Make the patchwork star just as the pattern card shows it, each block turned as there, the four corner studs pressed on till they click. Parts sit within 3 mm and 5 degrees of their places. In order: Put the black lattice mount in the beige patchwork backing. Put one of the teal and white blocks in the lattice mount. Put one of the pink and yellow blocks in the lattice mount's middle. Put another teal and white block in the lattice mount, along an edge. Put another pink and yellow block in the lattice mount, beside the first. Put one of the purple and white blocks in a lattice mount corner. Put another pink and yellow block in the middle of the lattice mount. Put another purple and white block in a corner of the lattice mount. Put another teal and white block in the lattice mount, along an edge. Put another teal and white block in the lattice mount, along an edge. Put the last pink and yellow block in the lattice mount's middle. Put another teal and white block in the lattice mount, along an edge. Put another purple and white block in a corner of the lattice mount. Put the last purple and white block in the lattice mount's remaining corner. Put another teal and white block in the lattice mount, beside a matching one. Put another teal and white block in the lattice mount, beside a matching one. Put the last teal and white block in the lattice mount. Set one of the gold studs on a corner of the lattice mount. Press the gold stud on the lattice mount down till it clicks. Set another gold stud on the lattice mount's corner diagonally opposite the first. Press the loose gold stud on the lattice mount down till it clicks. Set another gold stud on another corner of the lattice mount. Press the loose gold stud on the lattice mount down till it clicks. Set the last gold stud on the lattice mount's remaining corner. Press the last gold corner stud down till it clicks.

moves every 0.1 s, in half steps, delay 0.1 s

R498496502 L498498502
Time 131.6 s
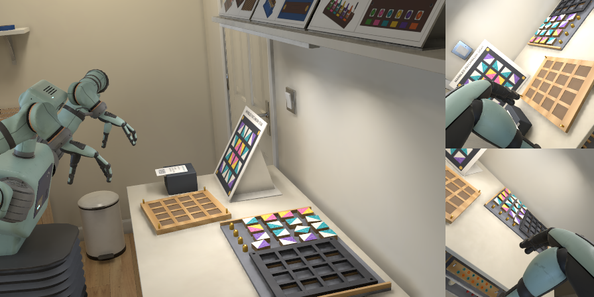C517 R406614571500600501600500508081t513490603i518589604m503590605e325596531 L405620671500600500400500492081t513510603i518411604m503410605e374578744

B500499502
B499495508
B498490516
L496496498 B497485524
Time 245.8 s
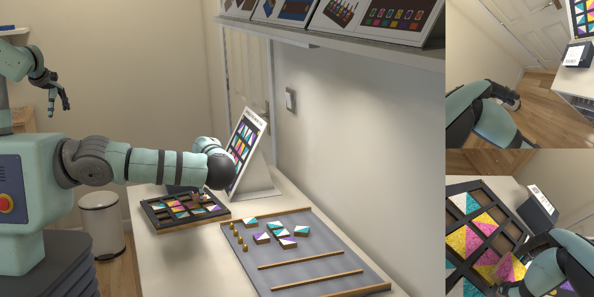C517 R465664659500600499466501594035t513515605i517563605m503563605e488615567 L364586658499600500477500403081t513510603i518411604m503410605e284533631

R455506545
R474502524
R488498508
hold
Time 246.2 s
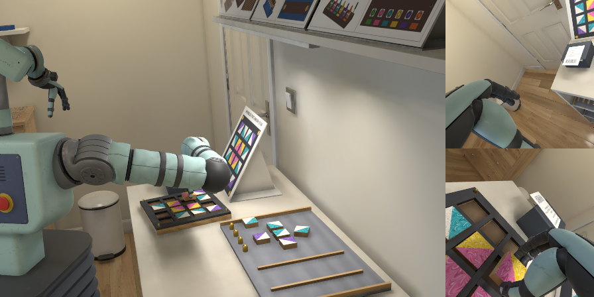C517 R459666666500600500465501594035t513515605i517563605m503563605e486619574 L364586657500600500477500403081t513510603i518411604m503410605e284533631

hold
hold
R498506499
R498516499502498501500
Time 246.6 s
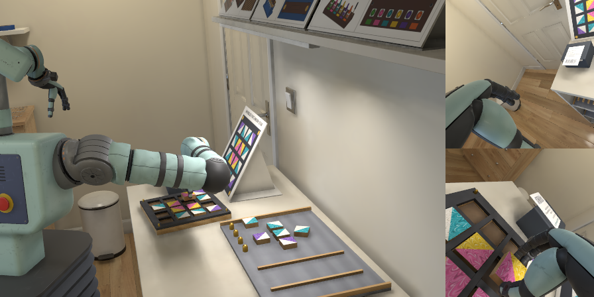C517 R459667666500600500465500594035t513515605i517563605m503563605e486619574 L364586657500600500477499403081t513510603i518411604m503410605e284533631

R496518499
R496514499500500500500
R498510499
R498506499t500514497i500492499
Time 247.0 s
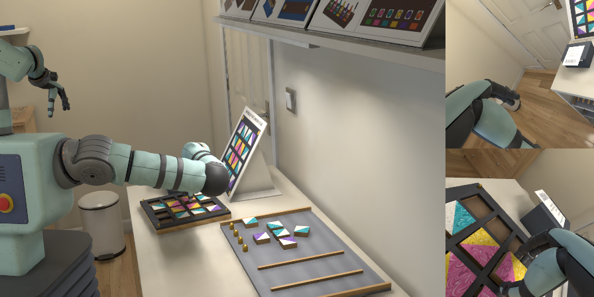C517 R459671666500600500464500593035t513515605i517563605m503563605e485622574 L364586657500600500477499403081t513510603i518411604m503410605e284533631

hold
hold
hold
Rt500508499i500495499m500497499
Rt500501500i500499500m500499500
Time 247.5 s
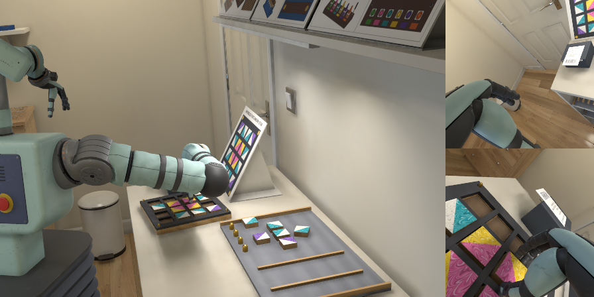C517 R459671666500600500464500593035t512515604i518563605m503563605e485622574 L364586657500600500477499403081t513510603i518411604m503410605e284533631

Rt500499500i500501500m500501500
Rt500499500i500502500m500502500
Rt500498500i500503500m500503500
hold
R499492497
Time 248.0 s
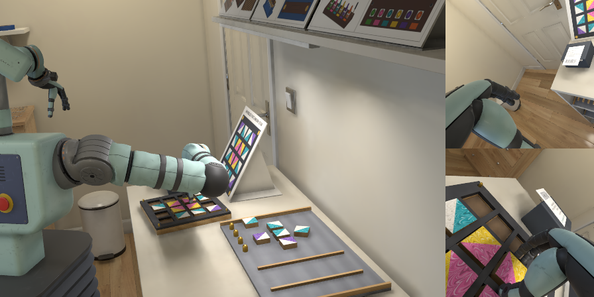C517 R459671666500600500464500593040t512513605i518565605m503566605e485622574 L364586657500600500477499403081t513510603i518411604m503410605e284533631

R498480499m500501500
R499470497500502500500
R503470493500504500500
R516470480500512500500t501500500
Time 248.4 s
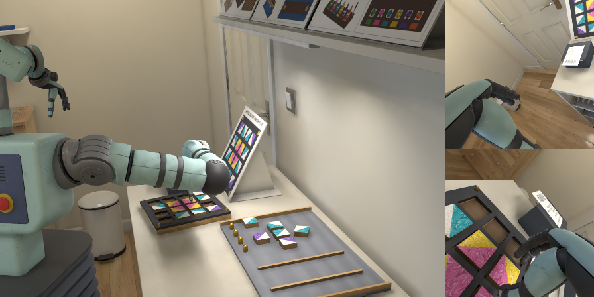C517 R459667666500600500465500594042t512512605i518566605m503567605e486619573 L364586658500600500477499403081t513510603i518411604m503410605e284533631

R537470461500526500500
R556474442500540500500
R570482430500548500500t500501500
R575490422498552499500e512444423
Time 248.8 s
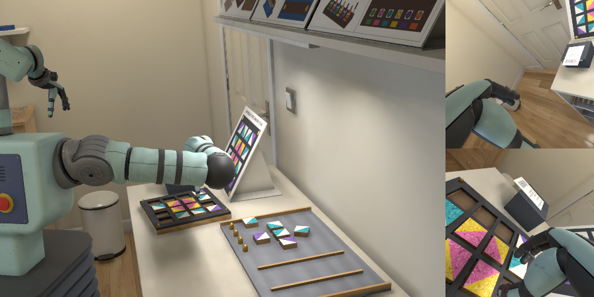C517 R471662654500600500493500600042t513512605i518566605m503567605e490609560 L364586657500600500477499403081t513510603i518411604m503410605e284533631

R577492423498554499500
R576494424500554500500
R577498423500554500500
R578500421498554499500
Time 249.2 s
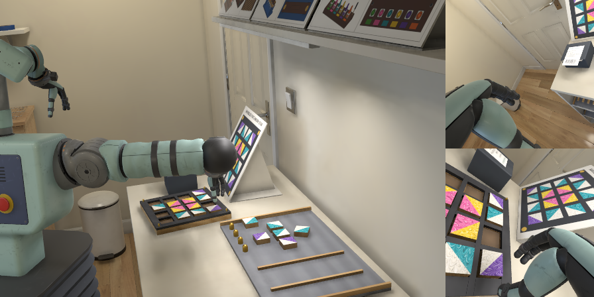C517 R489661637499600501534500594041t513512605i518566605m503567605e490592546 L364586657500600499477499403081t513510603i518411604m503410605e284533631

R578502421498556499500
R577504423498556499500
R577506423498554499500
R578506421499554497500
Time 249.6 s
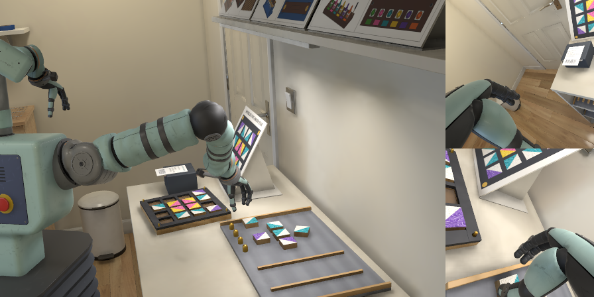C517 R506663620499600500569501572041t513512605i518566605m503567605e485570548 L364586657500600500477499403081t513510603i518411604m503410605e284533631

R580508421499556497500
R580510421498554499500
R574512424498552499500
R562512434499544497500
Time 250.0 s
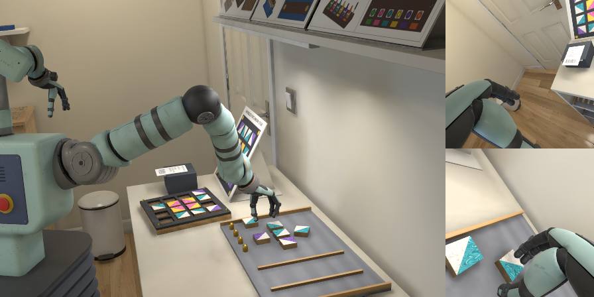C517 R523666604499600500592501539041t513512605i518566605m503567605e484566549 L364586657500600500477499403081t513510603i518411604m503410605e284533631

R541508454499532497500
R523502473499518497500
R509500488
R500498496500502500500
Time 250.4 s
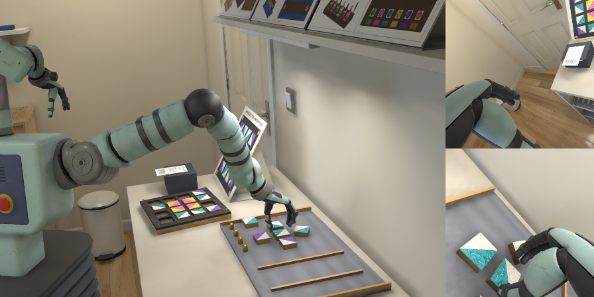C517 R530668598500600500597500525041t513512605i518566605m503567605e484568548 L364586657500600500477499403081t513510603i518411604m503410605e284533631

hold
hold
R499508497t500498500i500502500m500501500
R500518496499502497500
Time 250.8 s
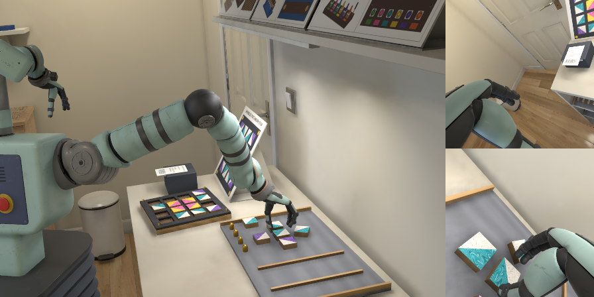C517 R530669597500600500597500524042t513512605i518567605m503567605e485569547 L364586657500600500477499403081t513510603i518411604m503410605e284533631

R499520497
R498516499
R498508499
hold
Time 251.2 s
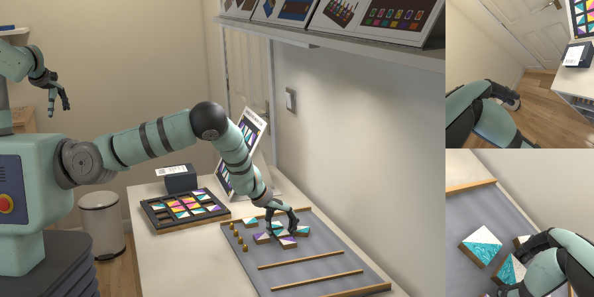C517 R530673597501600499597500523044t513511605i518568605m503567605e487575545 L364586657500600500477500403081t513510603i518411604m503410605e284533631

hold
Rm500502500
Rt500503500i500497500m500498500
Rt500505500i500495500m500495500
Rt500505500i500495500
Rt500505500i500495500m500495500
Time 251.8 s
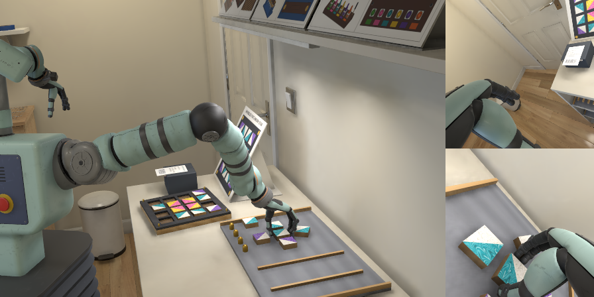C517 R530673597501600500597500523039t513513605i518565605m503564605e487575545 L364586657500600500477499403081t513510603i518411604m503410605e284533631

Rt500501500i500499500m500499500
Rt500506499i500497499m500499499
Rt501512498i500494499m500497499
Rt501515497i500491498m500495499
R497494497
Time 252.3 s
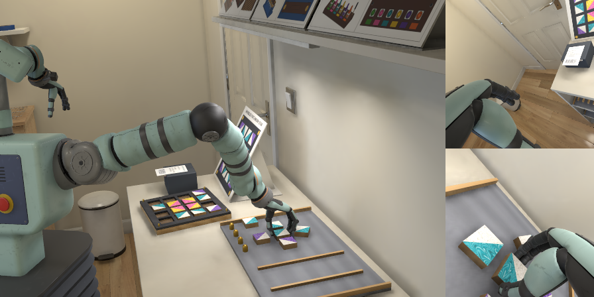C517 R530673597501600500597500523036t513515604i518563605m503564605e487575545 L364586657500600500477499403081t513510603i518411604m503410605e284533631

R497482497i500490499m500494499
R496468500502498501500
R484464509501492503500
R468464522499484502500
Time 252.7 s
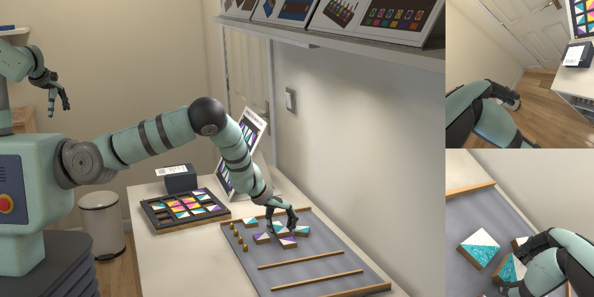C517 R530669598500600500597500525035t513515604i518563606m503563605e485568548 L364586657499600500477499403081t513510603i518411604m503410605e284533631

R444464545500472500500
R422468564500458500500
R409478574500452500500
R404486577502450501500
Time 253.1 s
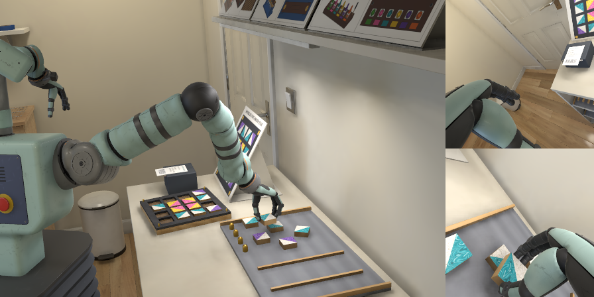C517 R516663609500600500588500548035t513515604i518562606m503563605e483564550 L364586658500600500477499403081t513510603i518411604m503410605e284533631

R403490578502448501500
R406492577502448501500e537616454
R407492575502448501500
R406494577501448503500
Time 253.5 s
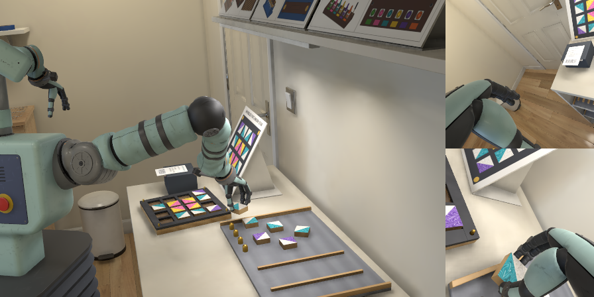C517 R496661627500600500563500578035t513515604i518562606m503563605e489585543 L364585658500600500477500403081t513510603i518411604m503410605e284533631

R400498581501446503500
R399500583502446501500
R400502582502448501500
R401502580502448501500
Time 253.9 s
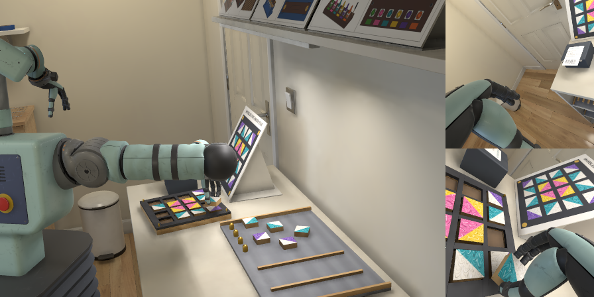C517 R475662645500600499527501596035t513515604i518562606m503563605e490608554 L364586658500600500477500403081t513510603i518411604m503410605e284533631

R404504577502448501500
R406508577502448501500
R407510575502450501500
R411510571500454500500
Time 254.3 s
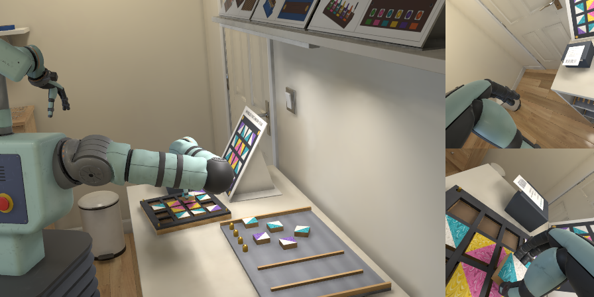C517 R454664662500600500488500599035t513515604i518562606m503563605e485620574 L364586657499600500477500403081t513510603i518411604m503410605e284533631

R432508553500464500500
R457504535502478501500
R477500515502490501500
hold
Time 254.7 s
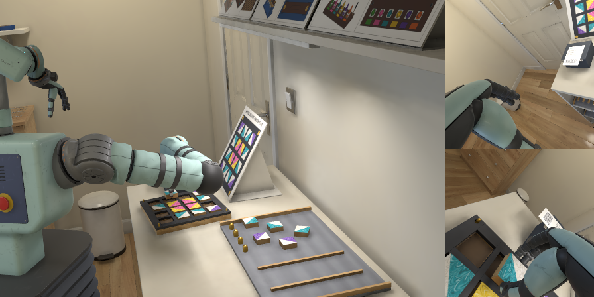C517 R441666673500600499465501594035t513515604i518562606m503563605e480624585 L364586658500600500477499403081t513510603i518411604m503410605e284532631

hold
hold
R499506502502502501500
R499514504
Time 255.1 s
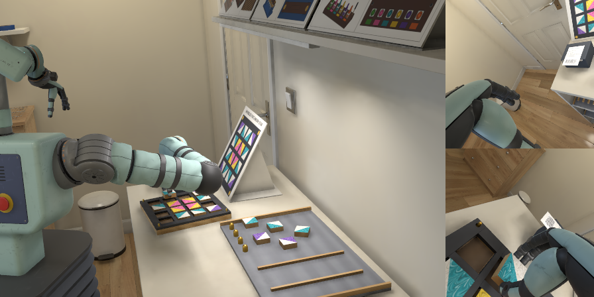C517 R441666673500600500465500594035t513515604i518562606m503563605e480625585 L364586657500600500477500403081t513510603i518411604m503410605e284533631

R498516499
R499514497
R499510497
R498504499
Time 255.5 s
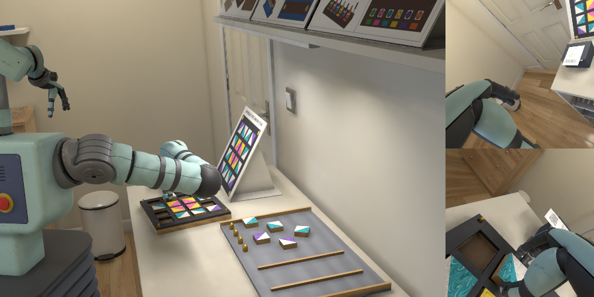C517 R441670674500600500465500594035t513515604i518562606m503563605e479627585 L364586658500600500477499403081t513510603i518411604m503410605e284533631

R498500499
hold
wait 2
R496496499
R496496499498502499500
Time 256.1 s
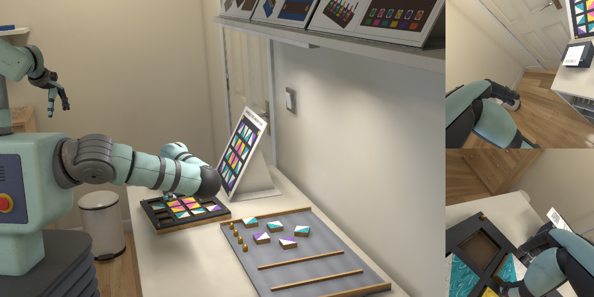C517 R441671674500600500465500594035t513515604i518562606m503563605e479627585 L364586657500600500477499403081t513510603i518411604m503410605e284533631

hold
R499498497500500500500
hold
hold
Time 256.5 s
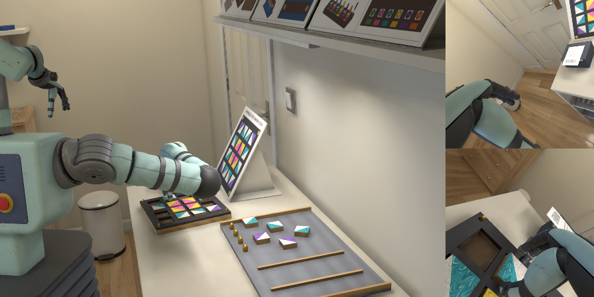C517 R441671674500600500466500594035t513515604i518563606m503563605e479627585 L364586658500600500477499403081t513510603i518411604m503410605e284533631

Rt501511498i499493498m500496499
Rt500504500i500498500m500499500
Rt500499500i500501500m500501500
Rt500499500i500502500m500502500
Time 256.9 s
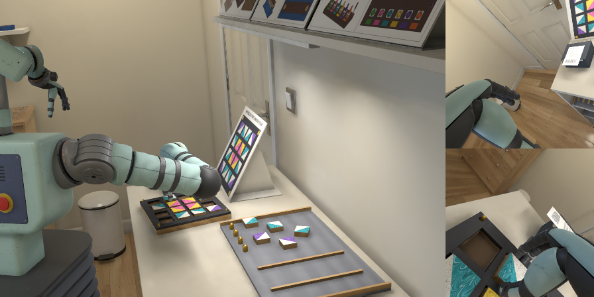C517 R441671673500600500466500594037t513514605i518563606m503564605e479627585 L364586657500600500477500403081t513510603i518411604m503410605e284533631

Rt500499500i500502500m500502500
Rt500499500i500503500m500502500
R496494499t500498500m500502500
R496484499m500502500
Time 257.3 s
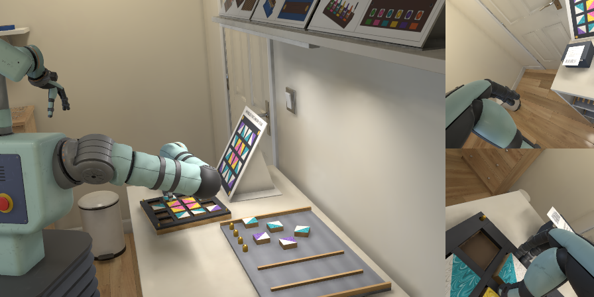C517 R441671673500600500466500594041t513512605i518566606m503566605e479627585 L364586658500600500477499403081t513510603i518411604m503410605e284533631

R499474497t501500500i500502500m500501500
R502468494500502500500t500501500i500501500
R509466487501506498500
R529462468501514498500i500499500e520480469
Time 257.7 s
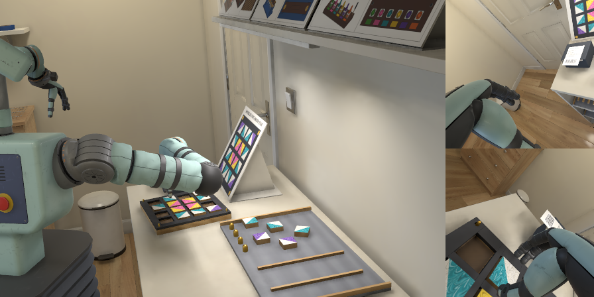C517 R442665672500600500468500595042t513512605i518567606m503567605e481623584 L364586658500600500477499403081t513510603i518411604m503410605e284533631

R547458450500524500500
R565460433499534502500
R577466423500542500500
R583472418498544499500
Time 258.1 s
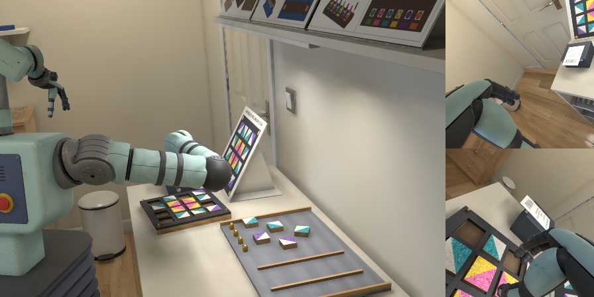C517 R456657659500600501492499600042t513512605i518566606m503567605e488614568 L364586657500600500477499403081t513510603i518411604m503410605e284533631

R584476416498544499500
R584480415500544500500
R584486415500546500500
R585490413498546499500
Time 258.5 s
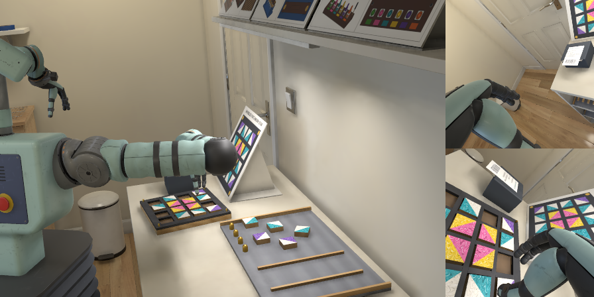C517 R475653640500600501526499596042t513512605i518566606m503567605e491592548 L364586657500600500477499403081t513510603i518411604m503410605e284533631

R582494414498544499500
R579500417498544499500
R579502417497544501500
R584506415497544501500
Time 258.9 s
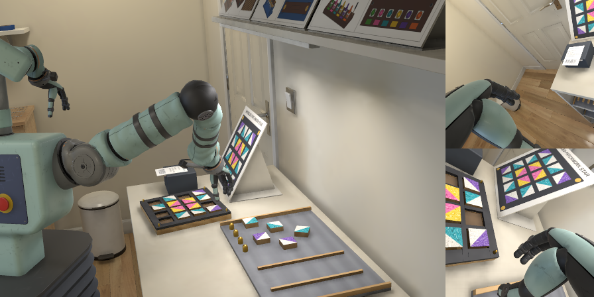C517 R493654622500600500557500582042t513512605i518566606m503567605e480559549 L364586658500600499477499403081t513510603i518411604m503410605e284533631

R586512411498546499500
R585518413499546497500
R583522414499544497500
R579528417498544499500
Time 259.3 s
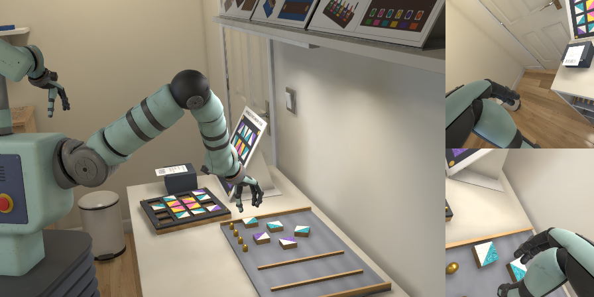C517 R513658603500600500581500559042t513512605i518566606m503567605e478556546 L364585657500600500477500403081t513510603i518411604m503410605e284533631

R578532421498542499500
R574534424499540497500
R567532432499536497500
R547524450498526499500
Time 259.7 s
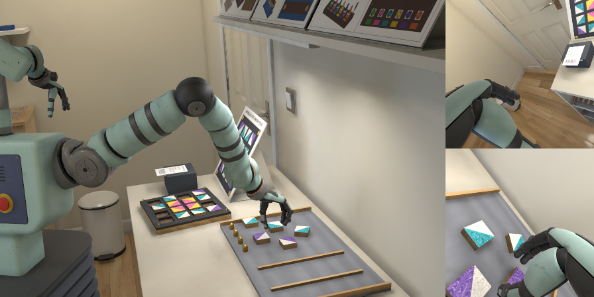C517 R529665587500600500595500532042t513512605i518566606m503567605e481561544 L364586658500600500477499403081t513510603i518411604m503410605e284533631

R527516468500516500500
R510508485501508498500
hold
R498496499
